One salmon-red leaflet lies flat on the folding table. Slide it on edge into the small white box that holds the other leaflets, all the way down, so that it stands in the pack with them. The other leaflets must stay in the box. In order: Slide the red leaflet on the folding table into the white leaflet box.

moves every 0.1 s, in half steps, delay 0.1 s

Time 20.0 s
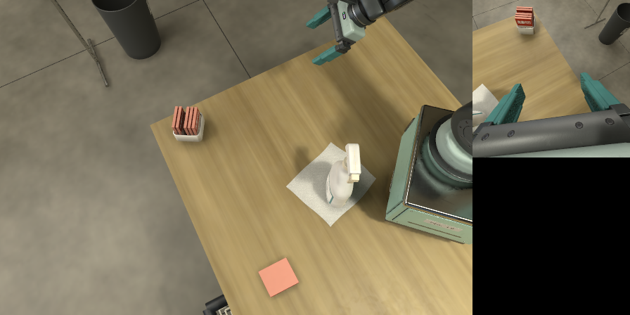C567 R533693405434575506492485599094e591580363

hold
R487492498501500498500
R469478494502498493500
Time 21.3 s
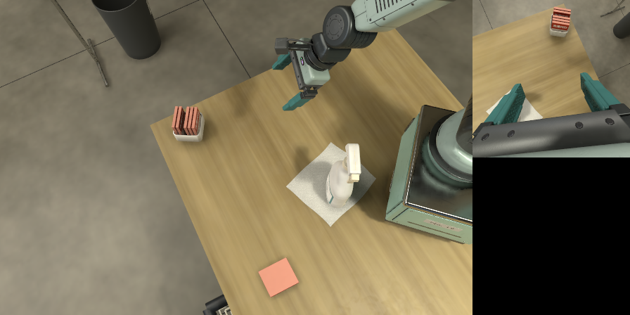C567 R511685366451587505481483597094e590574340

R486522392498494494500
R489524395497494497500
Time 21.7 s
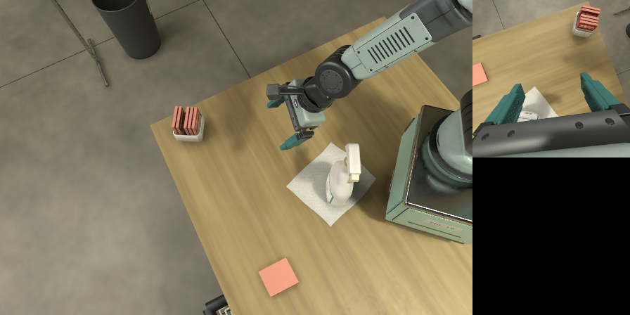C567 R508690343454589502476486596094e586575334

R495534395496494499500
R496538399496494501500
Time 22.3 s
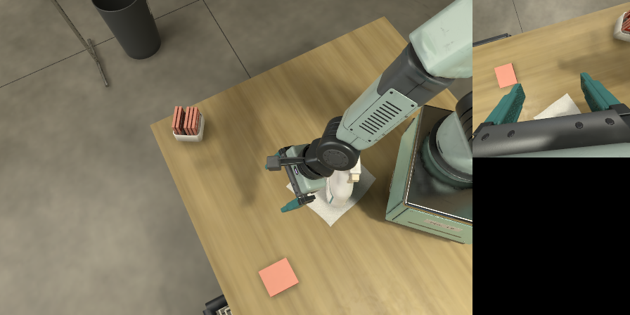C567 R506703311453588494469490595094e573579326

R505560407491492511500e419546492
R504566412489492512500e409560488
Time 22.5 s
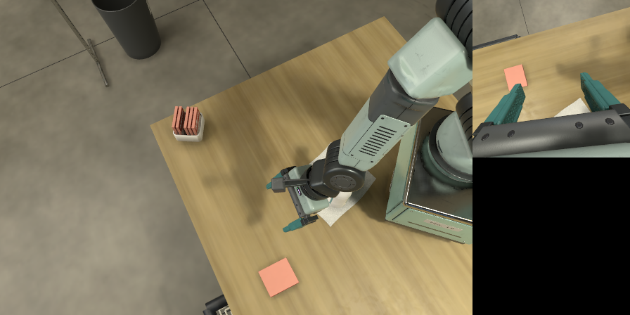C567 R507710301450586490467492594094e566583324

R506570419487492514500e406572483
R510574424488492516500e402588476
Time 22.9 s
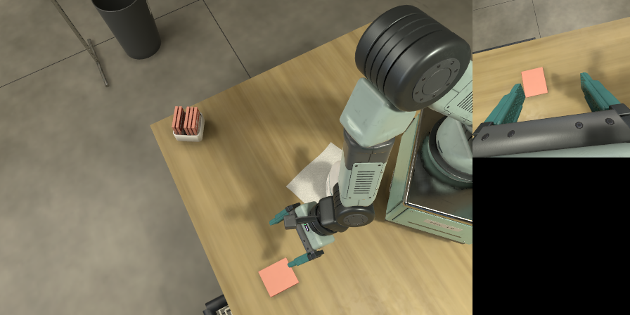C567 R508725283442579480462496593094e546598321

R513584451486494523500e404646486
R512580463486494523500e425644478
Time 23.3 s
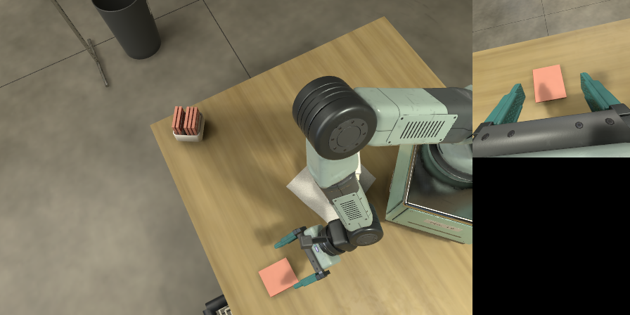C567 R511743273432567470459499591094e527626317

R506530492493498510500e477572515
Re490532509
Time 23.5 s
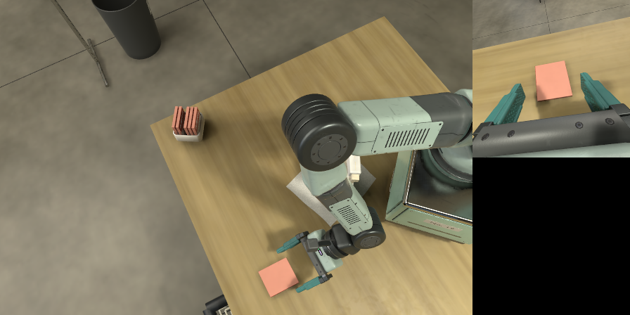C567 R512747272429562467458500591094e522639317

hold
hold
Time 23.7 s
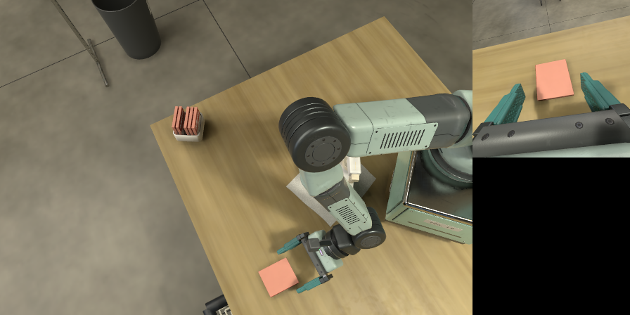C567 R512748272428561466458501591094e521643318

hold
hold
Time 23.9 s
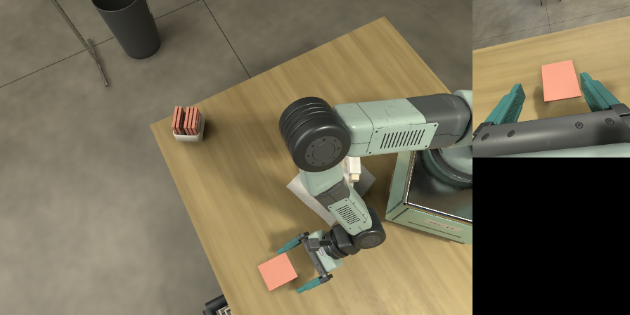C567 R512748272428561466458500591094e521643318

hold
R499500504502502499500
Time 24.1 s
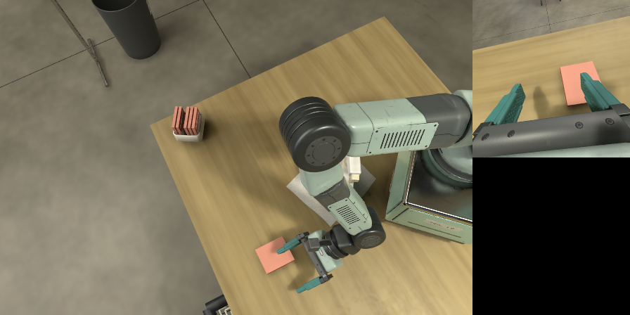C567 R512748272428561466458500591094e521643318

R491502521502512499500
R485502542501524498500
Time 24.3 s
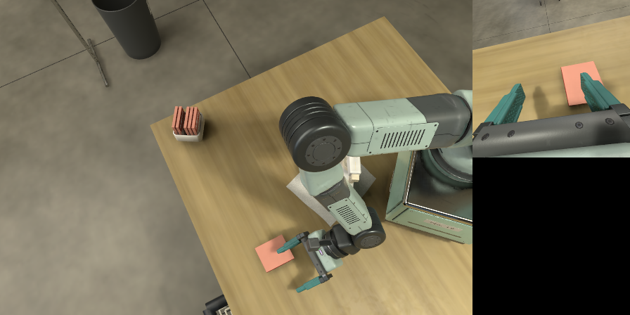C567 R512748272428561468459500591094e521642318

R480506555501532496500e493512540
R480508555503532495500e489520551
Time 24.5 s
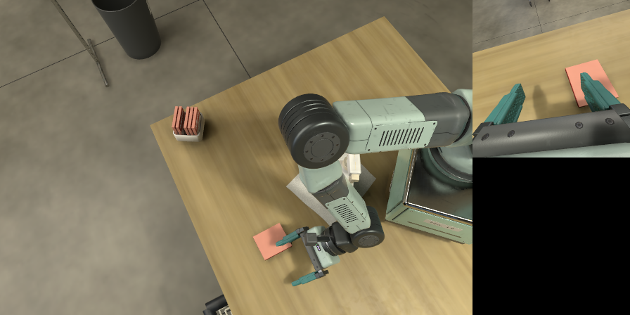C567 R510748278426562475469500595094e521643319

R485516542503524497500e491524536
R492522523501514498500
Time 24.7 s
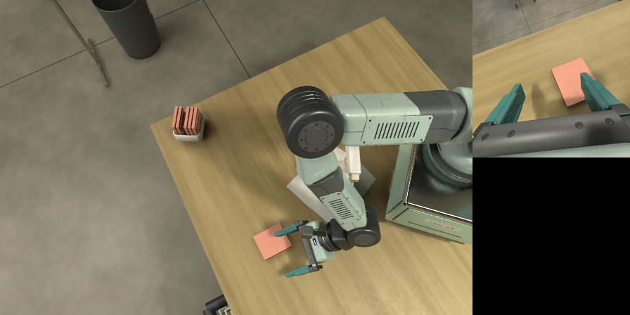C567 R508749283424564485480499598094e520645325

R497526505
R501528496
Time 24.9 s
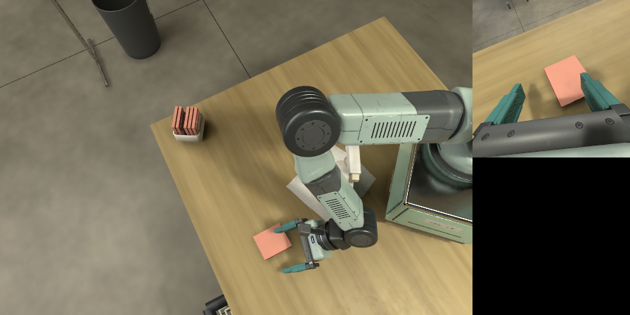C567 R508752285424564488483499599094e519647327

R504520478
R509514460
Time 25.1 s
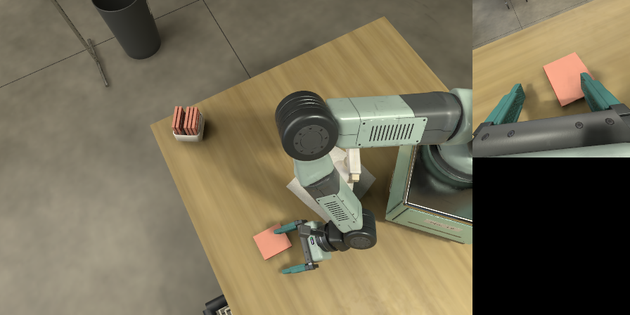C567 R507754284424563488484499599094e519650326

R512512453
R509512460
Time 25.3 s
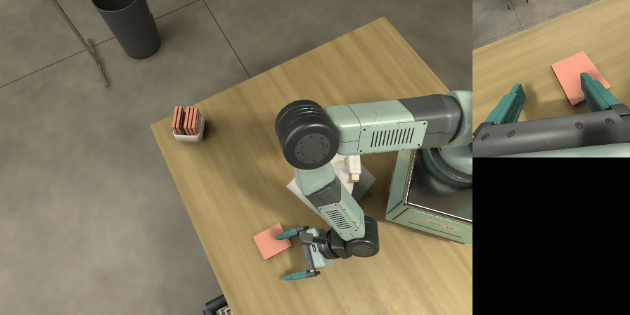C567 R508754280423563489483497599094e519652322

R505512480
R502510499
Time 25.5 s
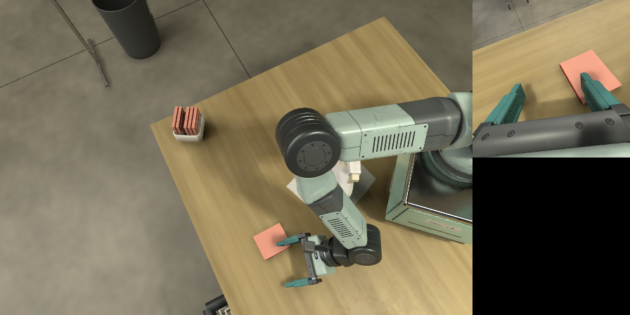C567 R509754276423563489483497599094e519653319

R502510506
hold
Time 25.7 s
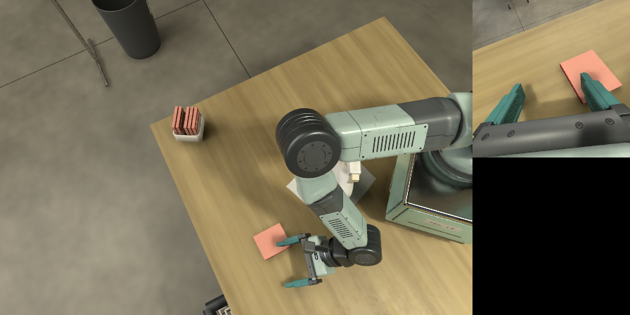C567 R509754276423563489484497599094e519653318

hold
hold
R501494502497504488500
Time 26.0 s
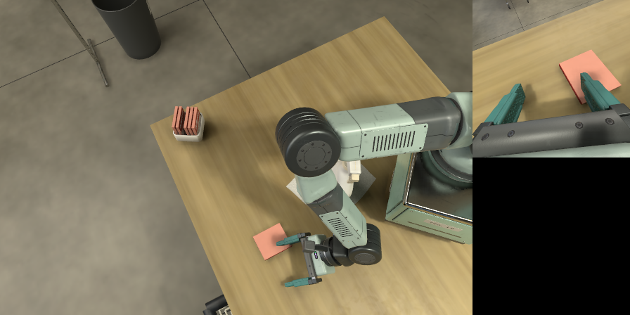C567 R509754277423563489483497599094e519653319

R498478509497510482500
R489472528498512478500
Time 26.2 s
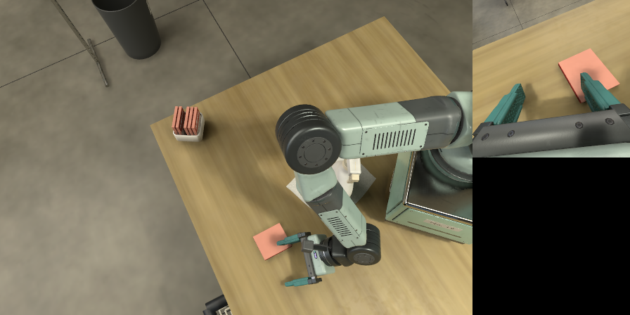C567 R509753277426566490486498599094e519651320

R487482549499514475500
R483494565502514477500
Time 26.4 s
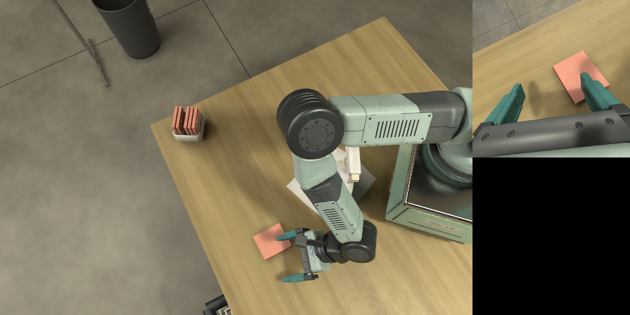C567 R508750281431572494490499600094e520645324

R484504567502512479500
R488508553502508485500e508476541
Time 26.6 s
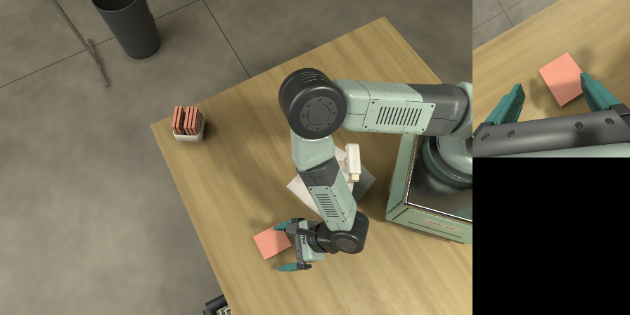C567 R506750288437578498495499600094e521640331

R492510538500506492500e505488526
R495508520
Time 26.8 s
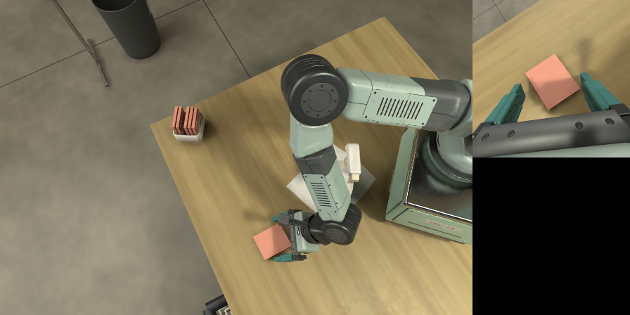C567 R505751293441581499498499600094e522637336

hold
hold
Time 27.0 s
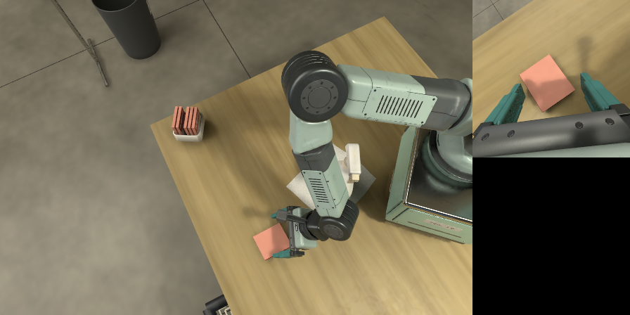C567 R505752295441581500499500600094e522637338

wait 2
R501512496499500498500
R500522494
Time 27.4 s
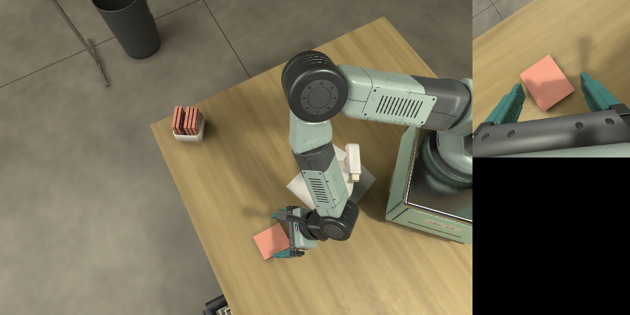C567 R504752295441581500499500600094e522637338

R500520492
R501512487501500502500
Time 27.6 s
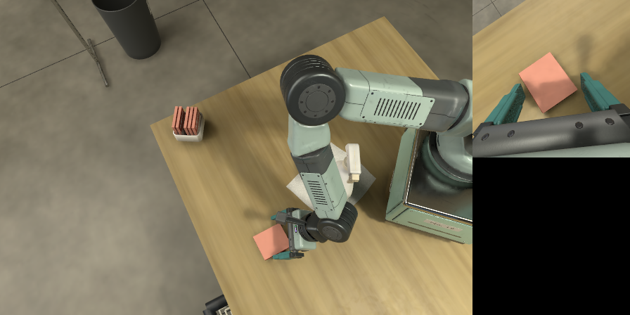C567 R505755294442582499499500600094e521639338

R502504477499498511500
R504500463499496519500
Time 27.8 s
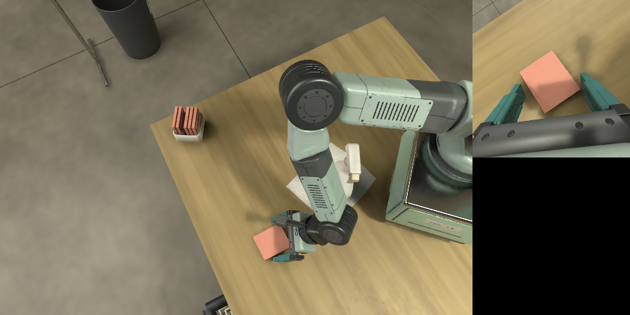C567 R504756292441581500499500600094e521641336

R505498453500496523500
R504498449498496523500
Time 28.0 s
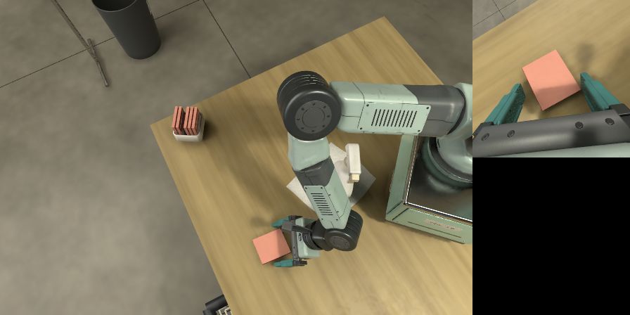C567 R505756288435576498497500600094e520644333

R504498455498496523500
R504498462500496521500
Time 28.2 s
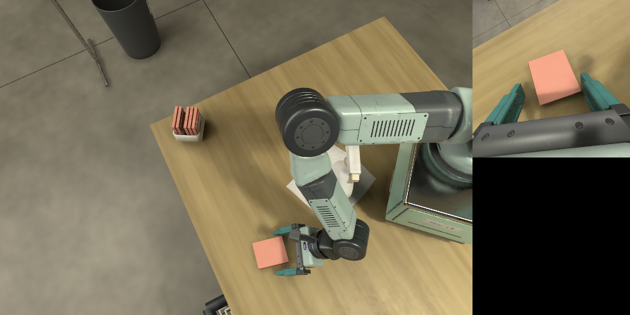C567 R505755283429570497496500600094e519648327

R503500482499498513500
R501500502500498506500
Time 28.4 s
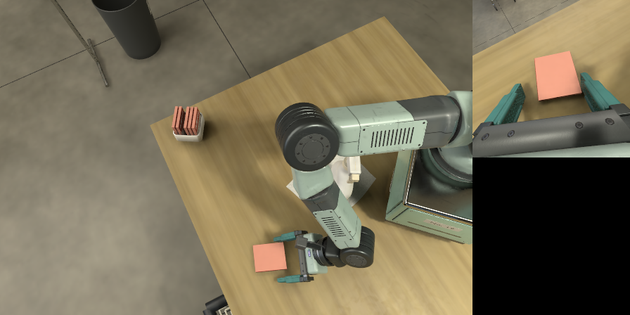C567 R506755279424565496494500600094e519652322

R500500508
hold
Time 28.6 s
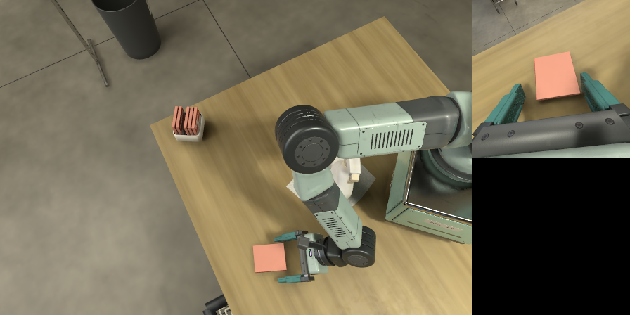C567 R506755280423564496494499600094e519654321

hold
hold
R504500505499500502500
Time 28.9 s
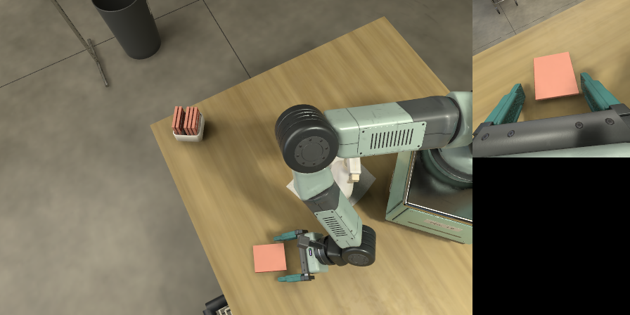C567 R506755280423564496494499600094e519654321

R509500508497500505490
R509502510499500504500
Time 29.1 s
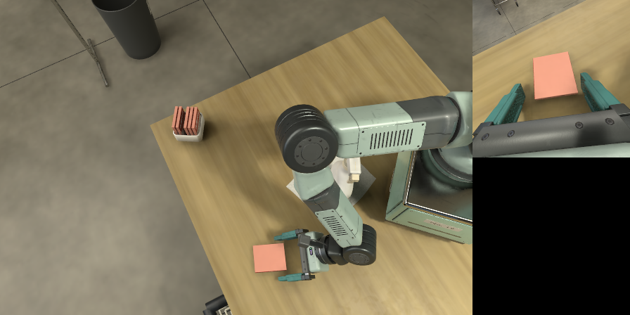C567 R506755281422563495494500600094e519654321

R506502507499500504500
hold
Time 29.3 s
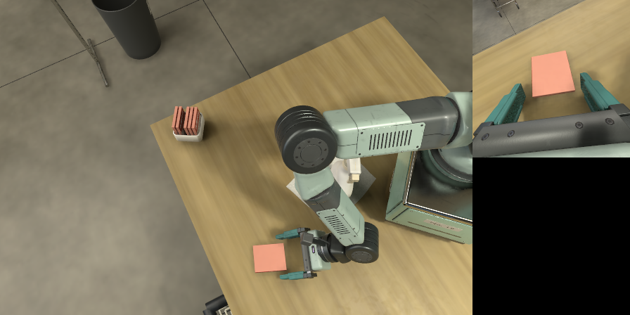C567 R507755282421561495494500600085e518655321

R502500501
hold
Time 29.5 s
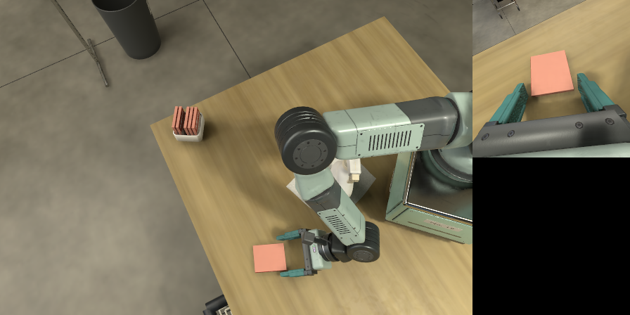C567 R508755282421561495494501600084e518656321

R500500500500500500485
hold
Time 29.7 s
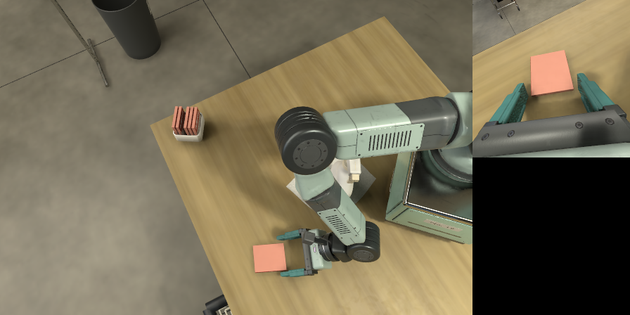C567 R508755282421561495494501600077e518656321

hold
hold
R496494495500500500497
